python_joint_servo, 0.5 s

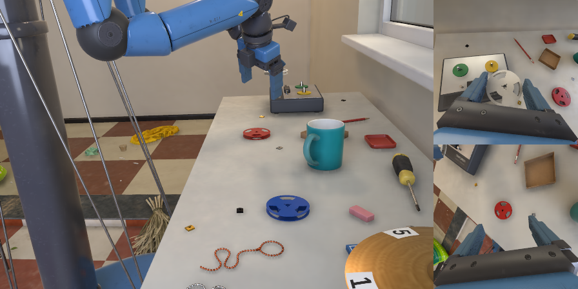R joints -25 4 100 20 -88 171, 441 39 158, 8 42 -90, 61 -74 -29, 94. L joints 33 2 93 41 -73 115, 529 346 149, 64 -33 -70, -45 -89 0, 75. Torso joints 753. Base. Camera 327 -923 355, -1 94 -34, 100 -2 -7
right.servo_j([-0.440, 0.069, 1.749, 0.352, -1.544, 2.987])
right.gripper.move(0.094)
left.servo_j([0.584, 0.032, 1.621, 0.714, -1.270, 2.005])
left.gripper.move(0.075)
torso.move(0.753)
base.move(0.000, 0.000, 0.000)

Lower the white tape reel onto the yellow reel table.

right.servo_j([-0.441, 0.068, 1.751, 0.352, -1.544, 2.988])
left.servo_j([0.481, 0.264, 1.248, 0.716, -1.090, 1.996])
left.gripper.move(0.071)
